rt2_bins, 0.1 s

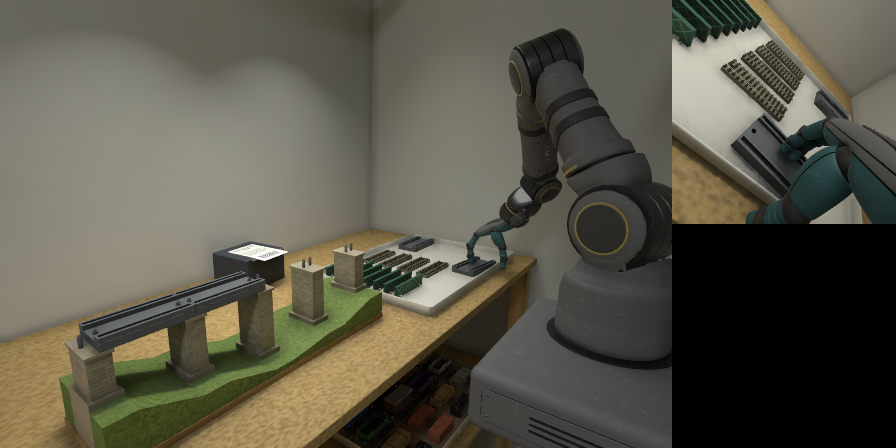R 344 -311 872, -3 1 -100, 99 -12 -3, 64, tips 12 1 104, 18 77 105, 3 78 105. Base. Camera 6 622 1181, 64 -74 -23, -76 -65 -1

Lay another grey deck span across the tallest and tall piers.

0 128 128 128 128 128 128 52 128 128 128 128 128 128 128 128 128 128 128 128
